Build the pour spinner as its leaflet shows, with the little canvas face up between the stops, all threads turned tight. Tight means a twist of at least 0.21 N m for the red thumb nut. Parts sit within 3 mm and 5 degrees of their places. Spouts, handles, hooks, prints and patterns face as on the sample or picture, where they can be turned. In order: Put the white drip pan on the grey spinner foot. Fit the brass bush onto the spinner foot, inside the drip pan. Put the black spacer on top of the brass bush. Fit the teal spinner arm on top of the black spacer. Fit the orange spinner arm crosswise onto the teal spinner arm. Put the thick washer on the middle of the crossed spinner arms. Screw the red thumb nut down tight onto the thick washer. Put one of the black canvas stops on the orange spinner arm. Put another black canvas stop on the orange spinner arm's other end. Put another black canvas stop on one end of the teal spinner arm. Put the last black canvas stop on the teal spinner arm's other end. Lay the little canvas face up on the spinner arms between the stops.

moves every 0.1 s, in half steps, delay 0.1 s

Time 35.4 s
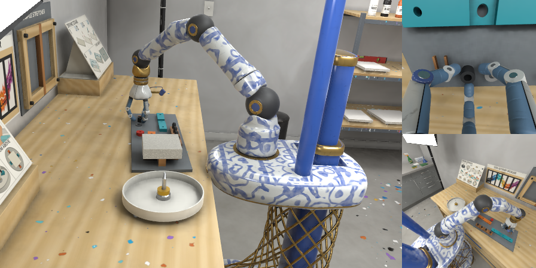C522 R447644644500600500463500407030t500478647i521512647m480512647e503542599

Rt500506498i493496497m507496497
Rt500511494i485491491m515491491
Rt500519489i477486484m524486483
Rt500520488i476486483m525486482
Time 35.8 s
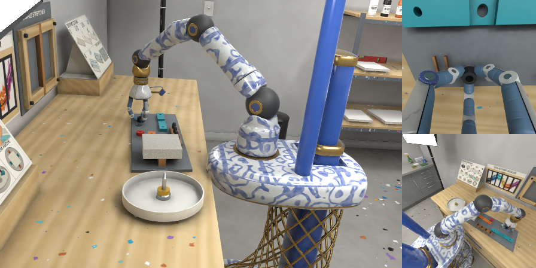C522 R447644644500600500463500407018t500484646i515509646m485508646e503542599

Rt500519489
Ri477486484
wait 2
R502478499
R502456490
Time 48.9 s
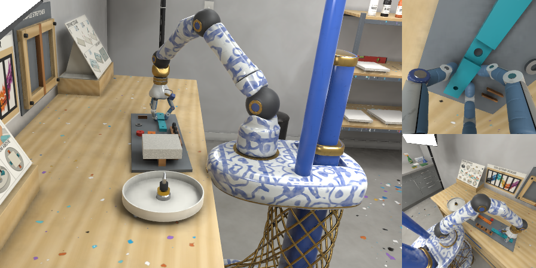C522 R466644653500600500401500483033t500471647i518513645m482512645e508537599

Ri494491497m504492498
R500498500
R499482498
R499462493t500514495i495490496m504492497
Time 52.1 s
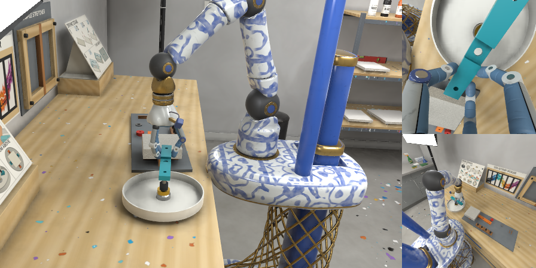C522 R481621509504600495400504495030t500472647i516513645m484513644e536513551

R502506470
hold
R500500500497500500500
hold
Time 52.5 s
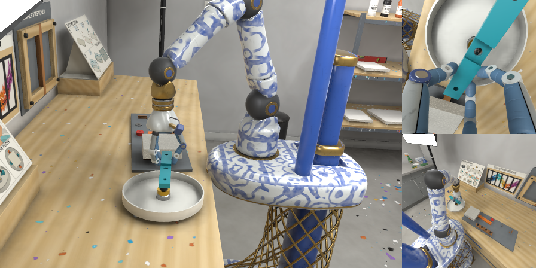C522 R482622504505600494400504495030t500472647i516513645m484513644e533514548

hold
R498502504502500499500
R497506505504502499500
R495510504
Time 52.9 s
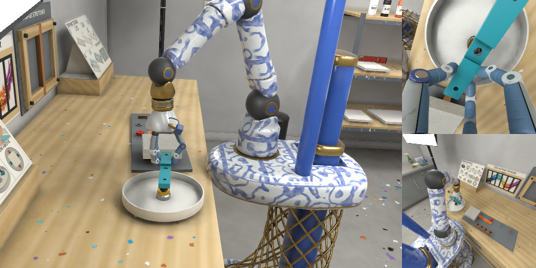C522 R481623504505600495400505495030t500472647i516513645m484513644e533514548

R497512503
R498516501
R498522501
R500528500
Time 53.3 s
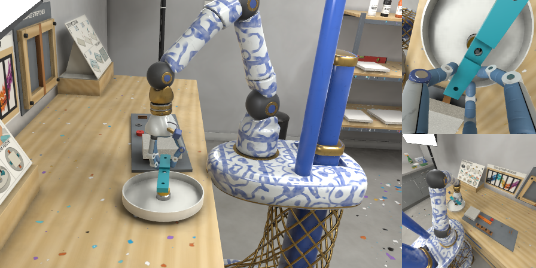C522 R481626505505600495400505496030t500472647i516513645m484513644e531515547

R501530502
R501526502
R500520500t500510497i497495498m504495498
R499510498t500503499i499498499m500498500
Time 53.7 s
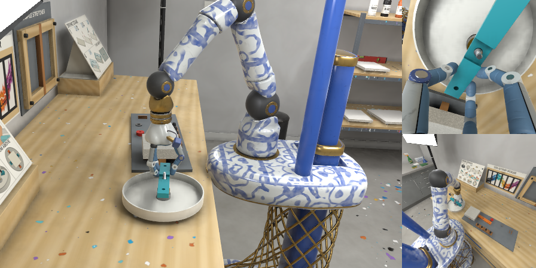C522 R481632505505600495400505496029t500472647i514513645m485513644e528517545

Rt500499500i501500500m498500500
Rt500499500i502501500m498501500
Rt500499500i503501500m497501500
Rt500498499i503501500m497501500
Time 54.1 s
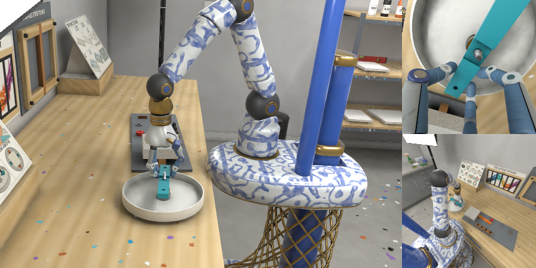C522 R481633505505600495400505496032t500470647i515514644m483514644e527517545

Rt500496500i507503501m494502501
Rt500497499i509502501m493502501
R501500502t500499500i508502502m493501502
Rt500501499i506501501m495501501
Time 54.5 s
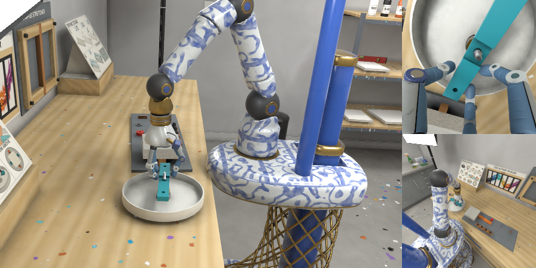C522 R481633505505600495400505496043t500466647i523516645m477516645e527517545

Rt500502500m496500501
hold
Ri501500500
hold
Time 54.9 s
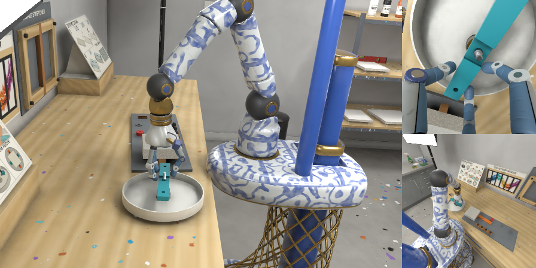C522 R481633505505600495400505496047t500468647i527517646m473516646e527517545

hold
R500474500t500494500i506502500m495503500
R499450506m494503500
R497440531501500502500i505502500
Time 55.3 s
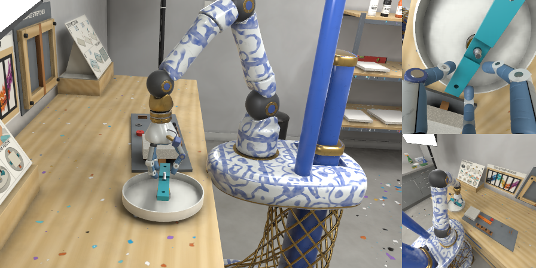C522 R481629505505600495400505496052t500465647i529517646m471517646e528517545

R492444560503498500500
R487456585504500499500
R485470599504500499500
R486480604504500499500
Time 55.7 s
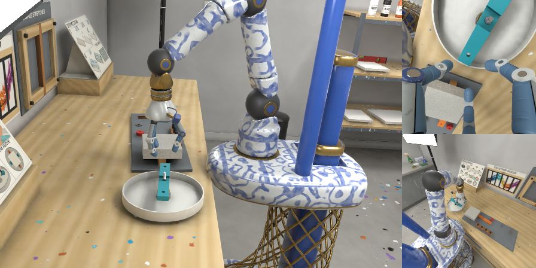C522 R479618520505600497400504496059t500462647i533519646m467519646e537513552

R487488608507500499500
R486496609507500499500
R484502608507500499500
R486506609507500499500
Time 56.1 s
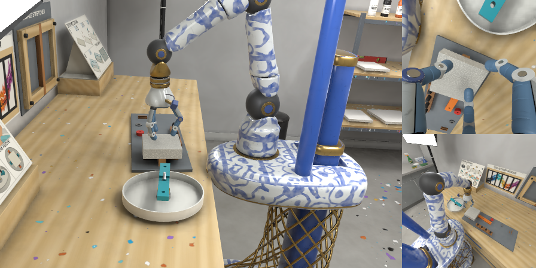C522 R476616544505600500400505496059t500462647i533519646m467519646e541511557

R486510607506500501500
R486516607507500502500
R486522607508500501500
R486528604507500499500
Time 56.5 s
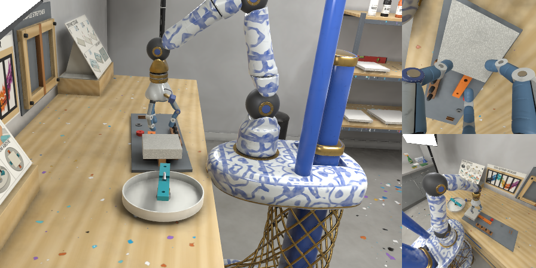C522 R473619568505600504400505496059t500462647i533519646m467519646e539512561

R485536602506500501500
R487548595506500501500
R490560583e443522512
R491560556504500502500e448522509
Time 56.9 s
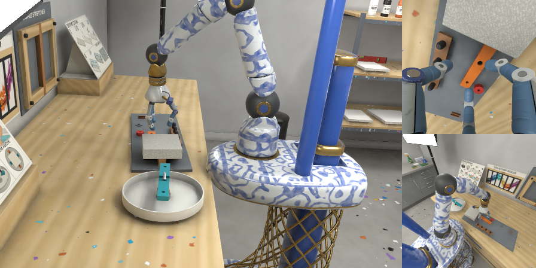C522 R471628590505600507400506496059t500462647i533519646m467519646e530514565

R494552528
R499530511
hold
hold
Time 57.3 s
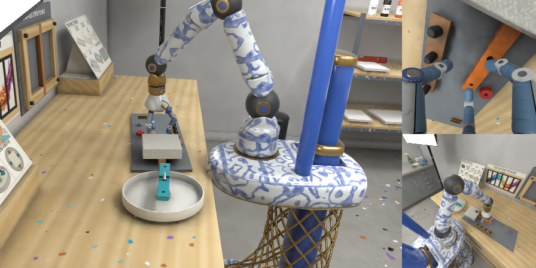C522 R470637596505599509400505496059t500462647i533519646m467519646e521518567

R500500497
hold
R497502497
R495504497502498499500
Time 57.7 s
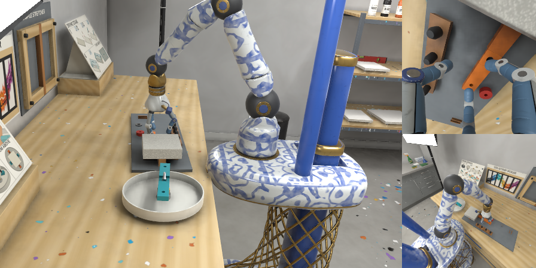C522 R470637596505599509400505496059t500462647i533519646m467519646e521518567

R495508497
R496510498500500500500
R497514500
R498516501
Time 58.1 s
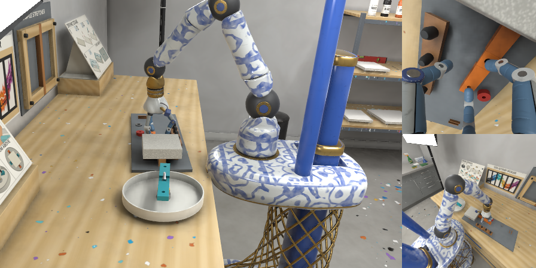C522 R469639595505599510400505495059t500462647i533519646m467519646e519519567

R499512508
R498504517
R496500521
R495500522
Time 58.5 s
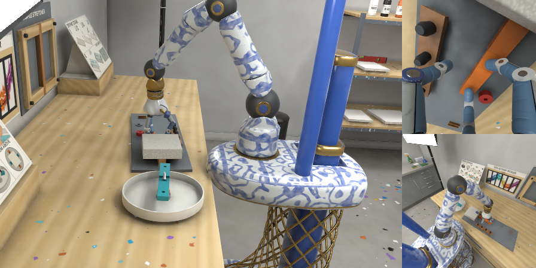C522 R469641597505599509400506495060t500462647i534518646m467519646e517520568

R495500522i499501501
R498500523
R498500523
R495500522i498501500
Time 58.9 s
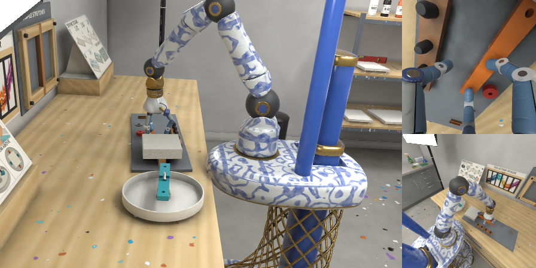C522 R468641602505599509400505495061t500462647i534519647m467519646e516521570

R495500522
R496500521i497501500
R496500521
R498502523
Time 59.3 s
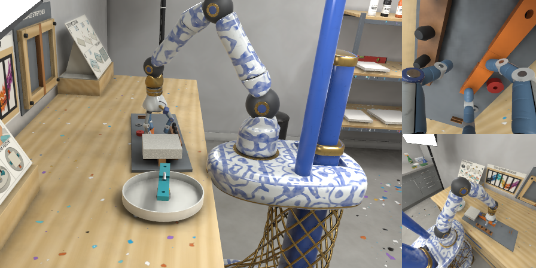C522 R467641607505599509400505495060t500462647i533520647m467519646e515522572

R496502521i498500499
R495500519
R496500514
R499500506
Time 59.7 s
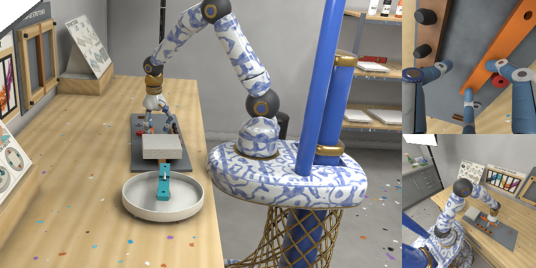C522 R466641611505599509400506495059t500462647i532519646m467519646e514523574

hold
hold
R500478497498500501500t500499500i501500500m499501500
R498458491
R495464471496498501500i502500500
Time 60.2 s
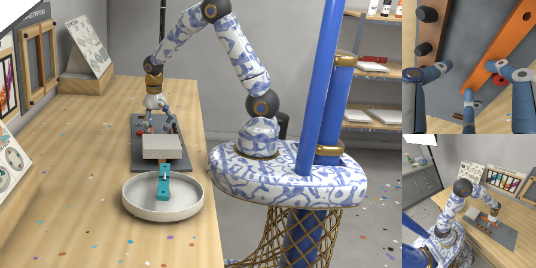C522 R466639611505599509400505495059t500462647i532520646m467519646e515522574

R488484448494496502500
R484510426491494505500
R483526416488494504500
R485524427491496502500
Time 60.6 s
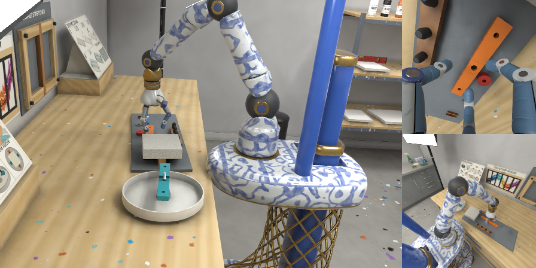C522 R464636600502600505400502492062t500461647i533520646m466520646e518520571

R489516445494498502500
R496508473
R498502491
hold
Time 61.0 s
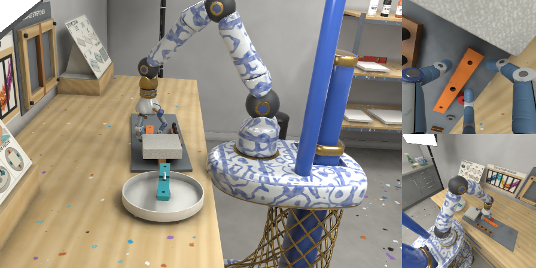C522 R461640588501600501400501490062t500461647i534520646m466520646e517521569

hold
R500506500
R498516501
R498522501
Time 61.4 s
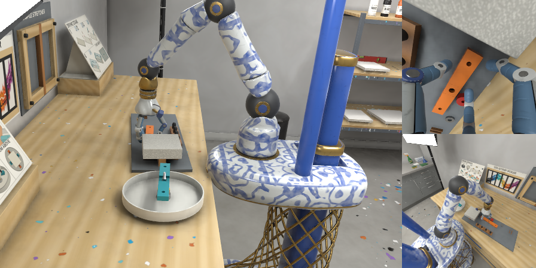C522 R461641588500600500400500490062t500461647i534520646m466520646e516521569

R500522500
hold
R502504499
hold
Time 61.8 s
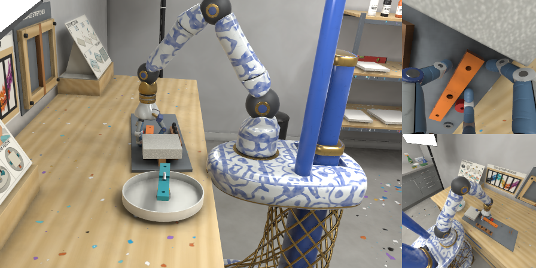C522 R461644588500600500400500490062t500461647i534520646m466520646e514523569

R500500500t500506500i496497500m504498500
Rt500511500i491495500m509495500
Rt500512500i490494500m510494500
Rt500512500i490494500m510494500
Rt500500499i490494500m510494500
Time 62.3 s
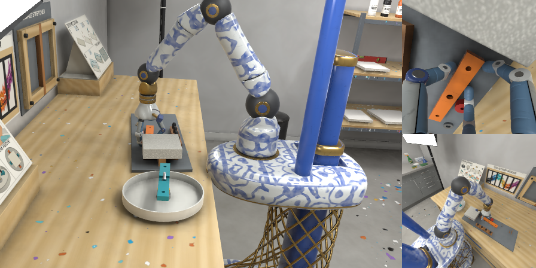C522 R461644588500600500400500490045t500470647i527516646m473516646e514523569

Rt500502499i497498500m501499500
Rt500507497i496496497m504497497
Rt500514496i495495496m506495496
Rt500515495i492493495m509493495
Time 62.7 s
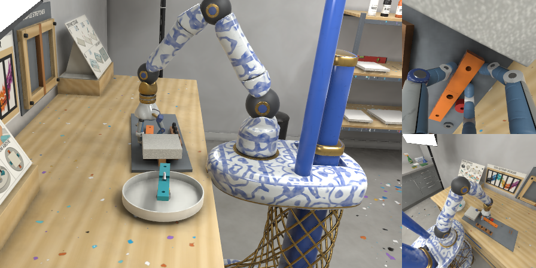C522 R461644588500600500400500490038t500471647i522514647m477514647e514523569

Rt500513495m508492496
Ri493491496m507491496
Rt500511496
Ri494491497
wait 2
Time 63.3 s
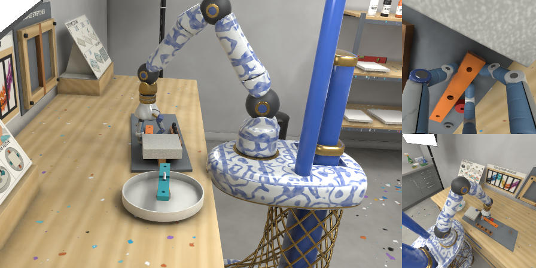C522 R461644588500600500400500490035t500473647i520514645m479514645e513523569

R500476500500496500500i495491497m506490497
R502450499500492500500
R506424488501484502500i491493496m509493496
R510408474503474500500
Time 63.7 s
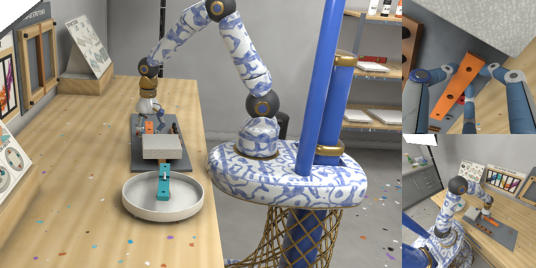C522 R461637588500600500401500486035t500472647i520513645m479513645e517521569

R519416454502468499500
R525434439502466499500i494492497m506494497
R529456428503464497500
R532476425503464497500i496492497m504493497
